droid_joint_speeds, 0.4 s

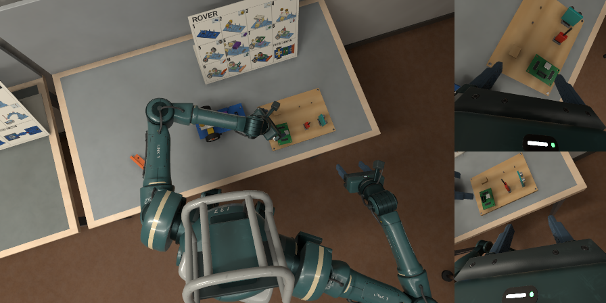R joints 100 98 -101 134 -99 54 14, 398 -324 970, 55 26 -79, 43 -91 0, 71. L joints 86 24 -99 104 -120 56 53, 492 -28 887, 40 -37 -84, -62 -79 5, 108. Torso joints 364. Base. Camera 143 56 2008, 16 5 -99, 30 -95 0

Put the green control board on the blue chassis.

[0.00, 0.00, 0.00, 0.00, 0.00, 0.00, 0.00, 0.36, -0.14, -0.04, -0.07, -0.06, -0.11, -0.49, -0.64, 0.02, 0.000, 0.000, 0.000, 0.000]
